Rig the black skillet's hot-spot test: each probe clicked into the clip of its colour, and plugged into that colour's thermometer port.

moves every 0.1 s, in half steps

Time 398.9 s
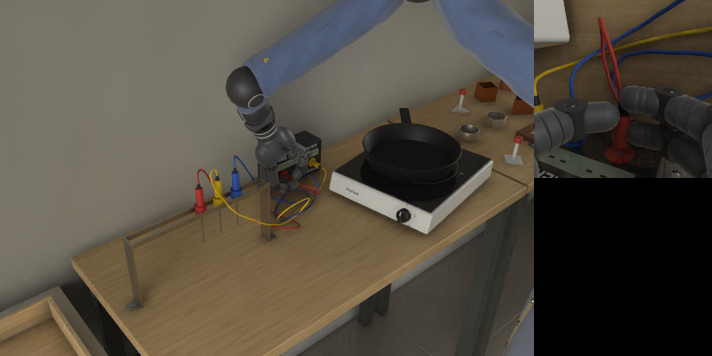C533 R517707567536591519427541445002t500485659i515506661m485514661e580573556

R501498498t500519488i500483489m500483490
Rt500521486i500482488m500481489
R501498498502498501500
R500498500504492502500
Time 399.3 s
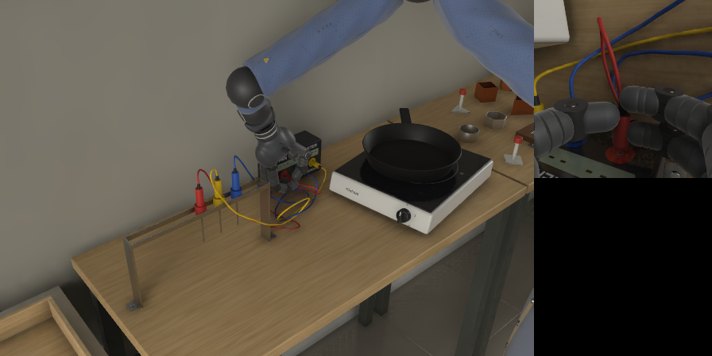C533 R517707567536591520427541445002t500486658i515506661m485514661e580572556

R499498502505490504500
R498498504505490504500
R498498504503492503500
R496498505
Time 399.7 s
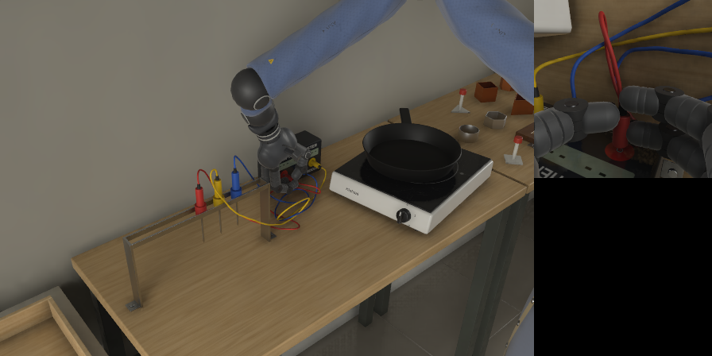C533 R516707568532591525430541441002t500486658i515506661m485513661e582571556

R493496508500498500500
R492496510
R488496513
R488498513
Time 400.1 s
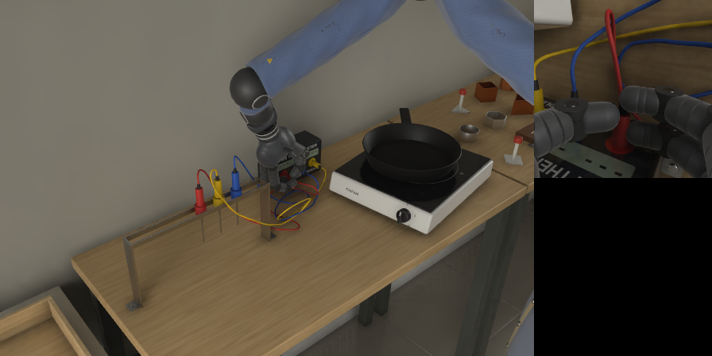C533 R515707570532591525431541440002t500486658i515507661m485513661e581572556

R491498511
hold
hold
R496498505
